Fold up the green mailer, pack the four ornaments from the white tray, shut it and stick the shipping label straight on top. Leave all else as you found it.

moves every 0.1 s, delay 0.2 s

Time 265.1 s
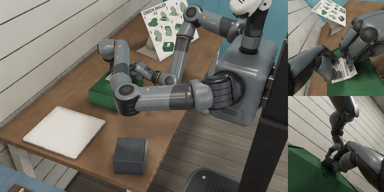C536 R480696557423553536452415522000t517542623i524553625m506555624r487549620e560637598 L466698565493600500481499402031t517477624i526430624m506429624r485429621e487654456

hold
Rt502511496i499491496m500495498 Li500498501
Rt501504499i500497499m500498499
Rt500499500i500501500m500501500r500501500
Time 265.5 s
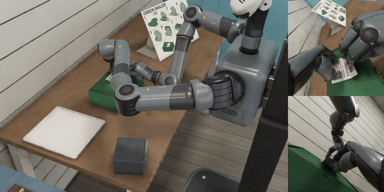C536 R480696557423553536452415522000t517542623i524553625m506555624r487549620e560637598 L466698565492600500481499402031t516477624i526431624m506429624r485429621e487654456

Rt500499500i500502500m500502500r500502500 Li500497501
Rt500499499i500503500m500503500r500503500 L500509498499500500500
Rt500500499i500503500m500503500r500503500
Rt501497499i501507500m500506500r499508500 Li500496501
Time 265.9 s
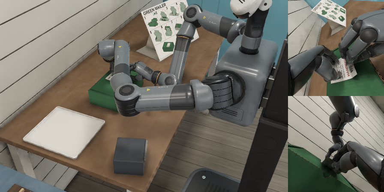C536 R480696557423553536452415522000t516538624i524554624m506555624r487550620e560637598 L466698565493600501481499402031t516478624i526431624m506429624r485429621e487655456

Rt501492499i501509500m500508500r499512501
Rt501491499i501508500
Rt501493499r499508501
Rm500501501 Li500495501
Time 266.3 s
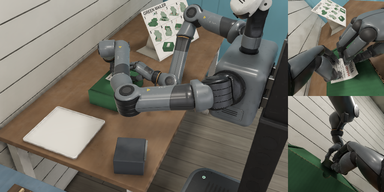C536 R480696557423553536452415522013t516532624i525561624m506562624r486557620e560637598 L466698565492600501481499402031t517477624i526431625m506429624r485429621e487655456

L500508499
Rt500502500 Lt501499499
hold
Rt500504500 Li500494501
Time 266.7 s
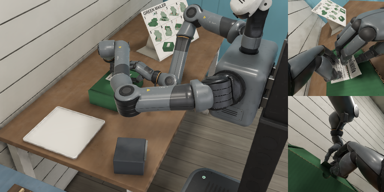C536 R480696557423553536452415522025t517524623i525565624m506565625r486565621e560637598 L466699565493600501481500402031t517477624i526431625m506429624r485429621e487655455

Rt501504500 Lt500501500
Rt501504500 Lt499501501
R501500499t501504500
R507499497499500499500e505506505 Li501494501
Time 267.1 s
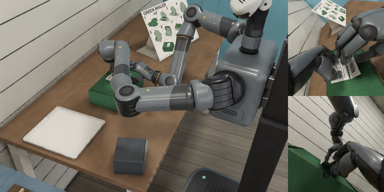C536 R480695557423553536452415522023t517526623i525565624m506565625r486565621e560637598 L466699565493600501481500402030t518476623i526431624m506429624r485429621e487655455

R514498494499500498500e509509509 Li501493501e500498500
R518496491499500498500t501505499e507507507
R519494490498500497500e505500504
R518491489497499495500t501506499
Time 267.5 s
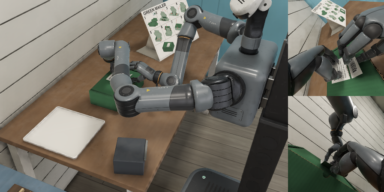C536 R482696556424554536451416523023t517526624i525565624m506565625r486565621e562639600 L467699565493600501481500402031t517477624i526430624m506429624r485429621e487654455

R517487490497499493500 L497507498
R517481496495500489500t501507499 L498503498
R513479505494500486500t500501500 L499496499i500499501
R509482521493499484500t499498500e539469520 L499489500
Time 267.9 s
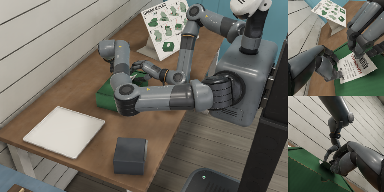C536 R490692552428560534445420525019t517529624i525565624m506565625r486565621e565637602 L467698565493600501481499402033t518477624i526426625m506429624r485429621e487654456

R507487535493498484500t499497500e552469523 L500483500i500504500
R506490544493498484500t499497500e558473519 L505483498i500505499
R505492548494498484500 L511485496
R505493549494498484500 L520492491
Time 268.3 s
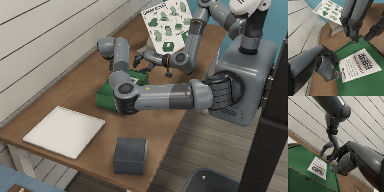C536 R495685560443578526429438532019t517530623i525565624m506565625r486565621e581625611 L466694564493600500481498402033t517477624i526425626m506429624r485429621e486652455

R505493549493498484500 L527498487
R504493548493498484500e539485499 L524504487
R504493549494498484500e528484495 L517509492
R504494549494498484500 L508514496
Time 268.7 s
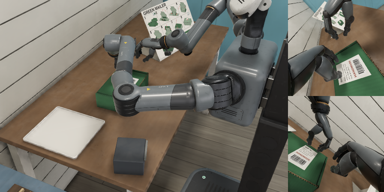C536 R498683581464592516415460535021t517528623i525565624m506565625r486565621e606618615 L474691561492600500481498402031t517477624i526429625m506429624r485429621e486651450

R503495548493498484500 L502516499
R503495539494498487500 L500515500
R503496528496499491500 L501513500
R502498514499500495500 L500510499
